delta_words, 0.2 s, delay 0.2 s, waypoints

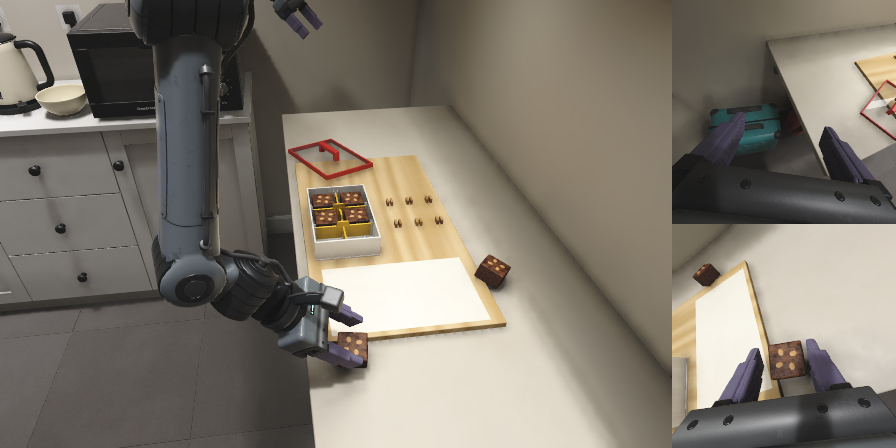R 22 568 462, 68 72 17, -4 27 -96, 55. L -78 405 1525, 68 68 -26, -36 0 -93, 94. Base. Camera 626, 0 61 80, 100 0 0

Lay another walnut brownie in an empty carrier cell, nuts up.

R right 5 down 11 away 3 tipaway 0 L away 1 B500500500
